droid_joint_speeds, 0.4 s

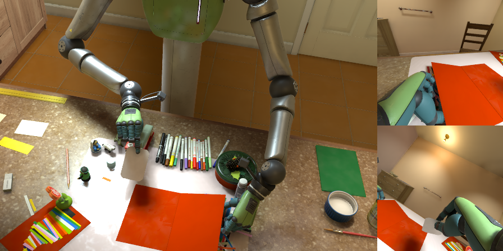R joints 15 31 -57 111 -54 -43 89, 516 -34 891, 71 28 -65, 65 10 75, 0, tips 14 40 125, 16 53 126, 6 44 71, -10 40 63, -21 39 57. L joints 24 29 -20 65 74 -43 1, 626 247 764, 2 -64 -77, -100 -5 1, 18, tips 17 -24 106, 17 -70 107, 6 -44 75, -10 -40 66, -21 -39 60. Camera 1286 199 1806, -70 -8 -71, -18 98 8

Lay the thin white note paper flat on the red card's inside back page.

[0.34, -0.34, -0.09, -0.51, 0.29, 0.07, -0.16, 1.00, 0.000, 0.000, 0.000, 0.000, 0.000, 0.000, 0.000, 0.000, 0.000, 0.000, 0.000, 0.000, 0.000, 0.000, 0.000, 0.00, 0.00, 0.00, 0.00, 0.00, 0.00, 0.00, 0.81, 0.000, 0.000, 0.000, 0.000, 0.000, 0.000, 0.000, 0.000, 0.000, 0.000, 0.000, 0.000, 0.000, 0.000, 0.000]
